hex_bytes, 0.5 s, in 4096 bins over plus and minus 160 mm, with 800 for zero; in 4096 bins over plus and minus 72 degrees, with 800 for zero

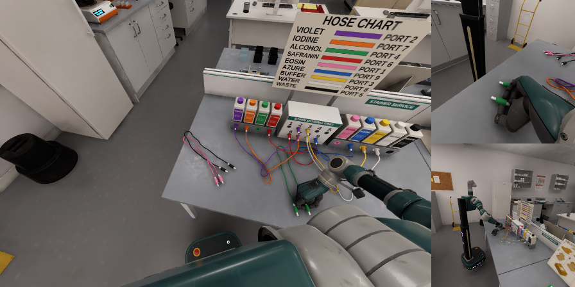R 381 698 138, 6 89 -44, -99 1 -10, 6, tips 19 32 106, 18 62 107, 6 44 74, -10 40 66, -21 39 59. Base. Head -15 56. Camera 1514, 0 83 56, 100 0 0

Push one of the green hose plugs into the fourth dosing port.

7FC8007FF800800800FFC80D8447D780D7AD7D28017FF7EB8017FF7ED800800800800800800800800
